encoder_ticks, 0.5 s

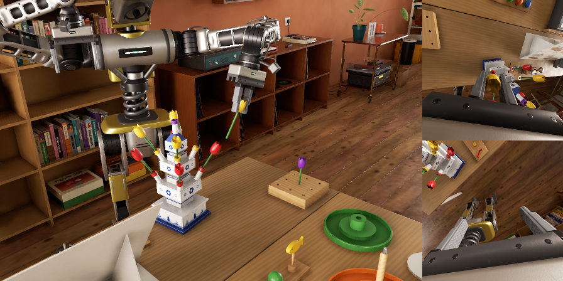R joints 129 59 -81 131 -45 106 -99, 240 -200 1237, 0 0 -100, 0 -100 0, 110. L joints 107 54 -99 92 108 -75 56, 511 226 1122, 18 -31 -94, 30 -89 35, 25. Torso joints 487. Base. Camera 1525 -210 1505, -87 29 -40, 33 94 -3
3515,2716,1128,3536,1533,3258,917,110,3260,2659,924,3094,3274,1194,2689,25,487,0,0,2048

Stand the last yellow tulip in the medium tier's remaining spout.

3516,2716,1128,3535,1534,3259,917,110,3254,2612,910,3182,3276,1279,2835,0,486,0,0,2048
